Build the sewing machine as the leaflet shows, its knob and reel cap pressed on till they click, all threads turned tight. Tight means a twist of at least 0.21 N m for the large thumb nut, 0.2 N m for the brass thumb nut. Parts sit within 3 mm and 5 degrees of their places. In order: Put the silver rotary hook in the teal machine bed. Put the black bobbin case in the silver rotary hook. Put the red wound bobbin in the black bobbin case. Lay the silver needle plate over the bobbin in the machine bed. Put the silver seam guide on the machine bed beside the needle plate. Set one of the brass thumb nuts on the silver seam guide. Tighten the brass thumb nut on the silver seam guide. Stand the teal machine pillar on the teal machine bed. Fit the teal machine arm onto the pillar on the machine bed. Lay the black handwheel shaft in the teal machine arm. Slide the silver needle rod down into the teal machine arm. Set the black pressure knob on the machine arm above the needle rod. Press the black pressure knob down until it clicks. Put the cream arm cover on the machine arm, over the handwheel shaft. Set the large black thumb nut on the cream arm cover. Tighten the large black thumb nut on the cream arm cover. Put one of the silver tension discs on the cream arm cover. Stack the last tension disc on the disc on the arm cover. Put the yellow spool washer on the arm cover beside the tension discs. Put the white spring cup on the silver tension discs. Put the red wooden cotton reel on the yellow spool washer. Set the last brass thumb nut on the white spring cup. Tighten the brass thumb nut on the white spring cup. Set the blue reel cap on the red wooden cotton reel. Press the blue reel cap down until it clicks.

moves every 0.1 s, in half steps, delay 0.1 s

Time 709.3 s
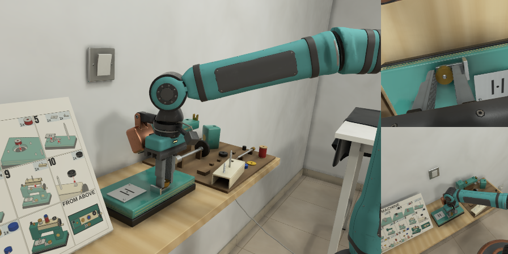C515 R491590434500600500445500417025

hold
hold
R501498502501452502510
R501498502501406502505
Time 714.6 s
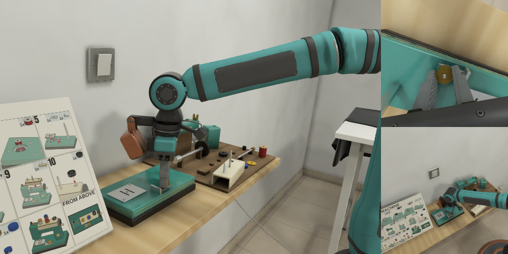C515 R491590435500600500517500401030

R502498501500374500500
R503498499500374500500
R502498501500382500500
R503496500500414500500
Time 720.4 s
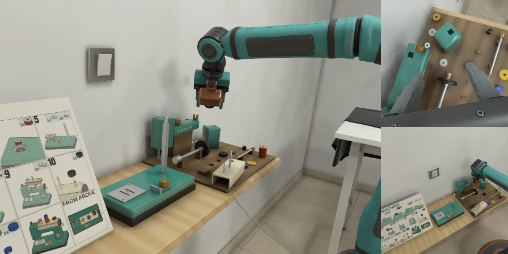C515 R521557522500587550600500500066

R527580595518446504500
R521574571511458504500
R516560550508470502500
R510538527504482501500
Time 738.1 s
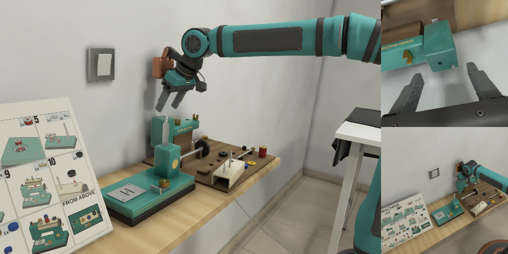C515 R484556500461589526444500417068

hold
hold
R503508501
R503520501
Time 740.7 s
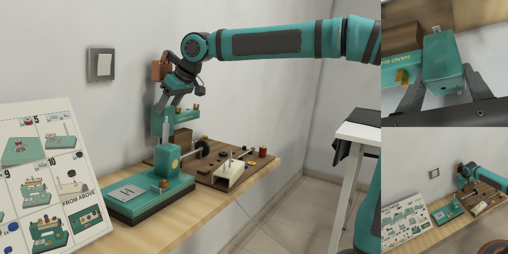C515 R483555496461588525444499417056

R482424382
R480442369
R478452363502500499500
R479458360
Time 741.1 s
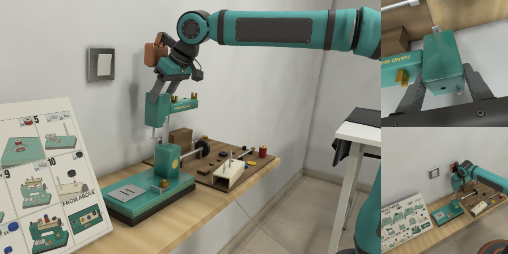C515 R480545479461588525444499417056

R479464358
R478466358
R478466358
R478466358
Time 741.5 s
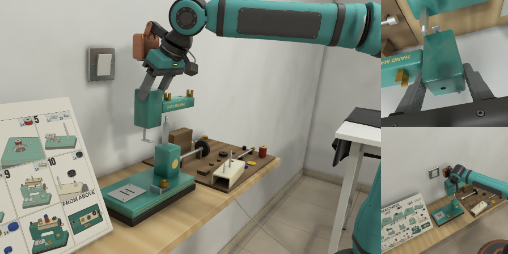C515 R476540457461589526444499417056

R479466359
R480470364
R481476373
R485488396
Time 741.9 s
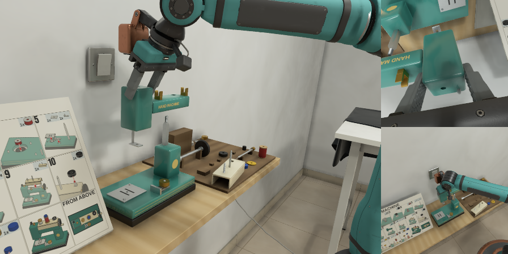C515 R472535432461589525444499417056

R490498425
R497500456
hold
hold
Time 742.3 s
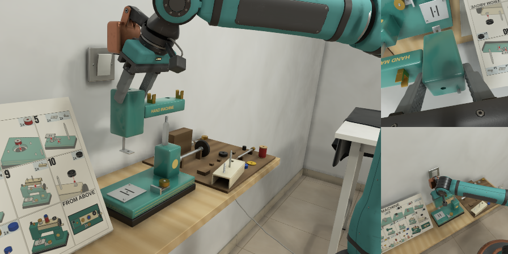C515 R471536422461589525444499417056

hold
R504494499504500499500
hold
hold
R503492501
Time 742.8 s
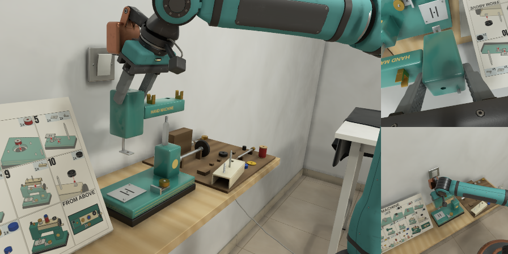C515 R471536422461588526444499417056

R503492501504500499500
hold
hold
hold
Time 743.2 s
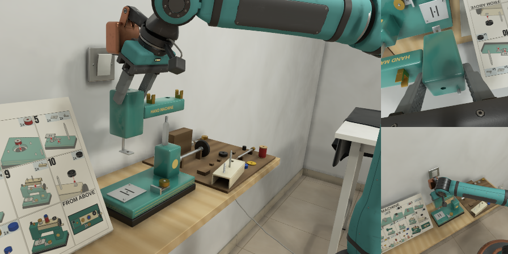C515 R470536422461588526444500417056

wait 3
R504492502
hold
hold
R506506501503500501500
R506518501
R506524501
R506524501
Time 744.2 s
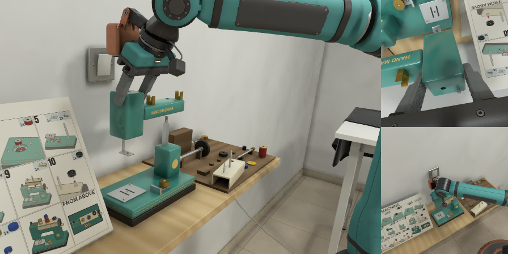C515 R470537422461588526444500417056

R506524501
R506526501
R503534501
R503542501
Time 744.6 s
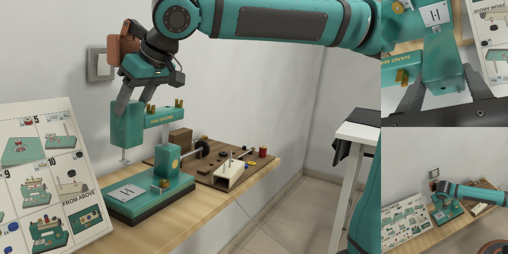C515 R471543422461588526444500417056

R503550501
R506552501
R506552501
R506548501503500501500
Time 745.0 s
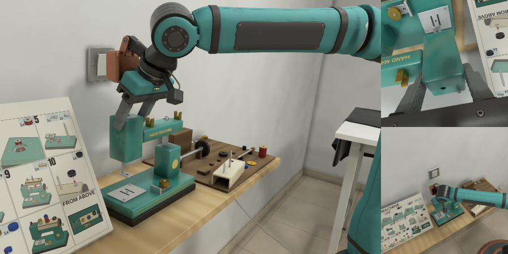C515 R470551422461588526444500417056

R506540501
R504528499
R504514499
hold
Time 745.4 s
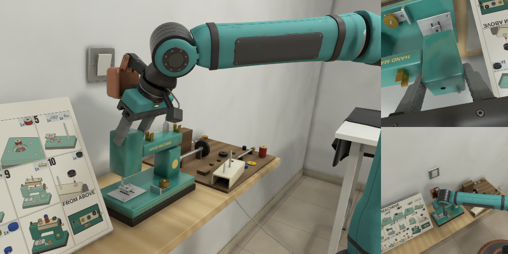C515 R471560422460588526444500417056

hold
hold
R503498501500500500510
R503498501500500500506
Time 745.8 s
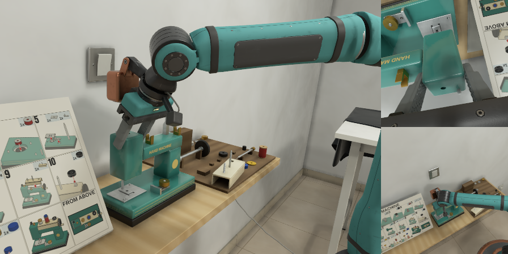C515 R471561422460588527444500417056

hold
hold
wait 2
R503482501
R503464501
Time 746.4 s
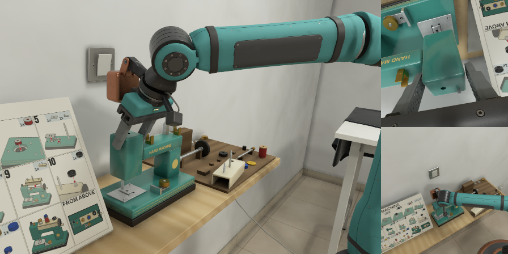C515 R471561422461588527444500417062

R504442502
R508432512500502500500
R522436543498512497500
R538448578494526494460
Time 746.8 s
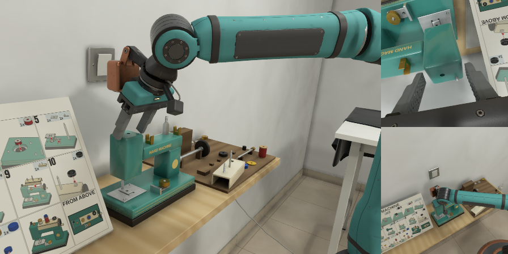C515 R471552423461588527444500417062

R553464607492542491500
R562480621489556488500
R565492629485564486500
R565498630484566487500
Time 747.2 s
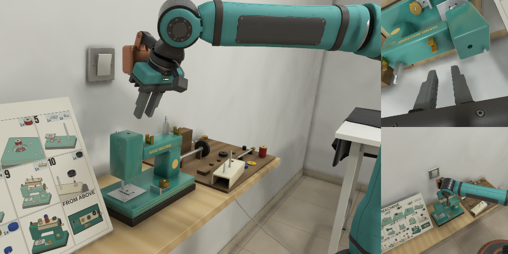C515 R479547440472591530426499433022

R566500630482568488500
R567500628481568489500
R566502628480568491500
R565504626482568492500
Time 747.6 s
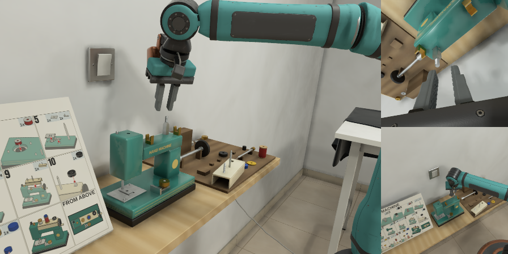C515 R488547458487595527408499460022

R563514623481568494500
R561526620480570498500
R556546616480570500500
R553564605480570501500
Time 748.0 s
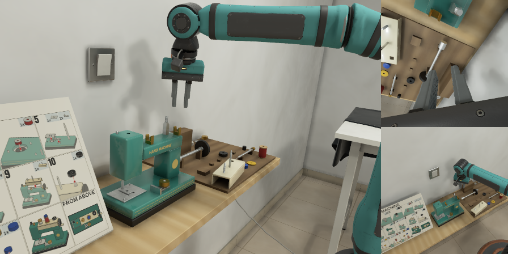C515 R498549478499598519400499497022

R545586591480568503500
R538604577481566505500
R529610560483558507500
R521608545487548505500
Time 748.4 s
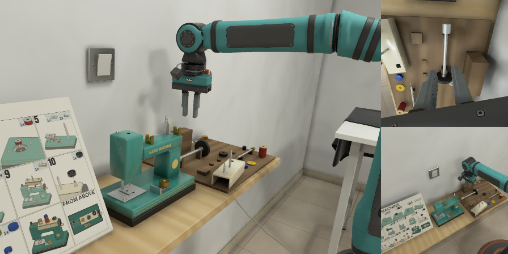C515 R505562494502600506407499536022

R517590530493532503500
R512568521
R507540512
hold
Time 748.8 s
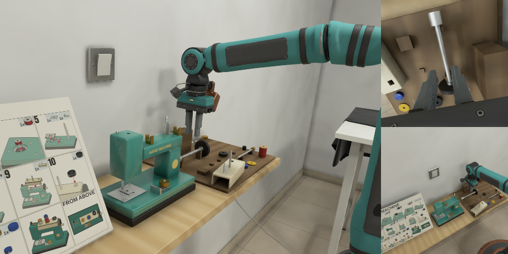C515 R508579501500600500417500555022

hold
hold
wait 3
R501498497
hold
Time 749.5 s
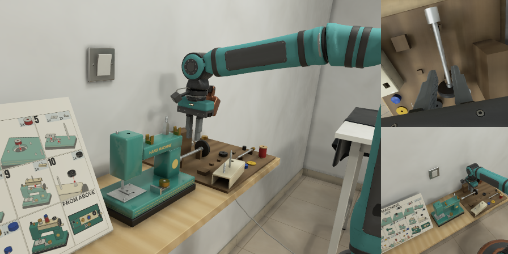C515 R508580501500600500417500555022

hold
R501498497
hold
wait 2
R502510499
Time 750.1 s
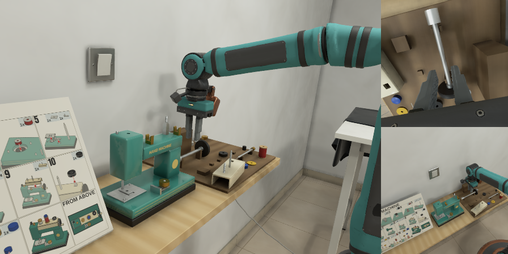C515 R508580501500600500417500555022

R503524498
R503538498
R502546499
R502548499
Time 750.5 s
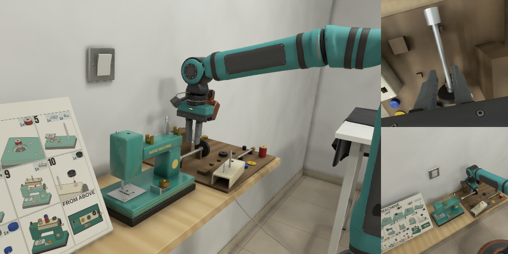C515 R508584501500600500417500555022

R502548499
R502538499
R502530499
R502518499
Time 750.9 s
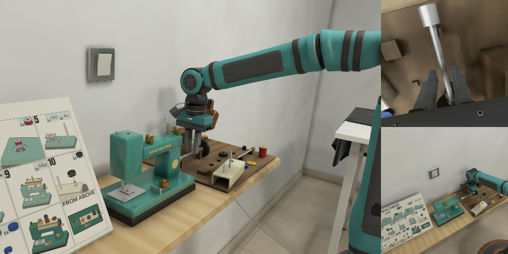C515 R508593501500600500417500555022

hold
hold
hold
R503498501500500500478
hold
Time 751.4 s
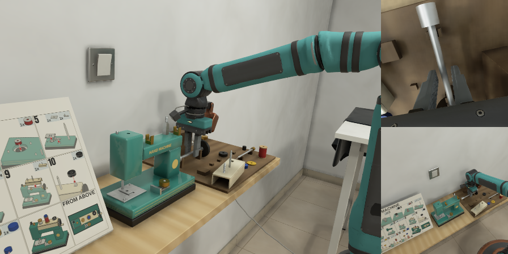C515 R508594501500600500417500555022

hold
R502498499
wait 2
R502482499
R502466499
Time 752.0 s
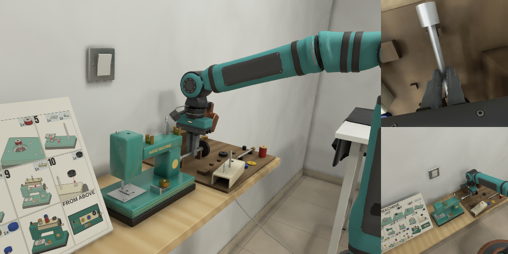C515 R508594501500600500417500555009

R508444497
R516432494
R544424483499500498500
R567422467
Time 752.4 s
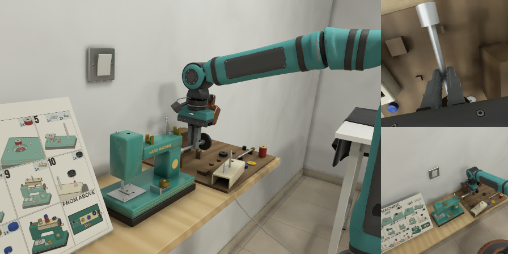C515 R509586500500600500417500555009

R571420441498500497500
R557422416498500497500
R527428396497500495500
R502434384497500495500
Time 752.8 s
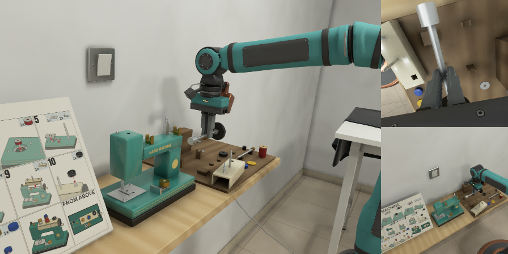C515 R520572488502600499417502556009

R481438378497500495500
R468440377497500495500
R456444378495500496500
R447448382495500496500
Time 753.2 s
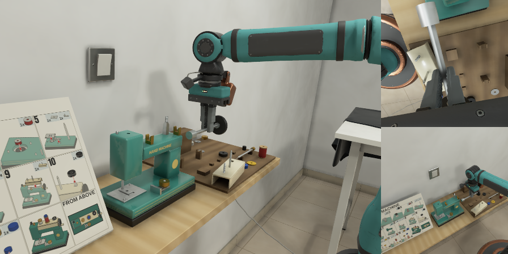C515 R516563469504600498417505556009

R433456386495500496500
R419464398
R405476417498500497500
R401486439498500497500
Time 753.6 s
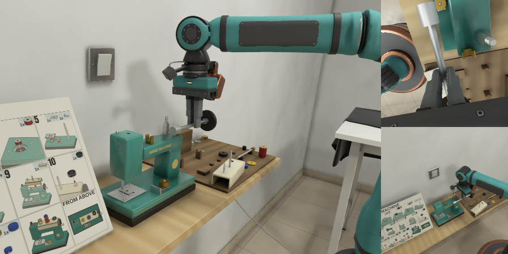C515 R506557454506600496417507556009

R411496461
R431502479497500499500
R458502492
hold
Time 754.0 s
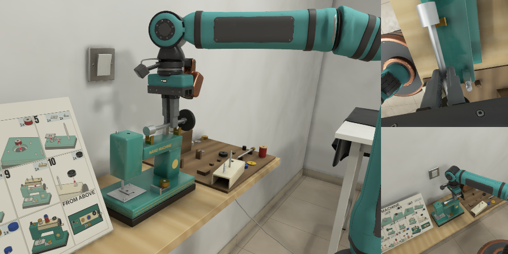C515 R491557447508600495417509556009

hold
R500496500
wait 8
R504496502
hold
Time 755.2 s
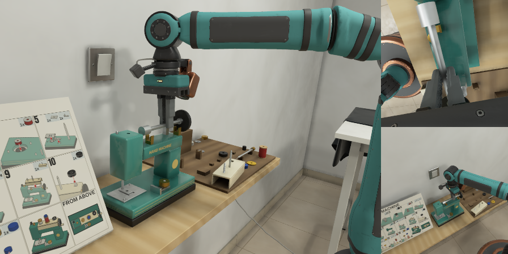C515 R490557447507600495417509556009

hold
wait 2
R503504498
R503512498502500499500
R503518498
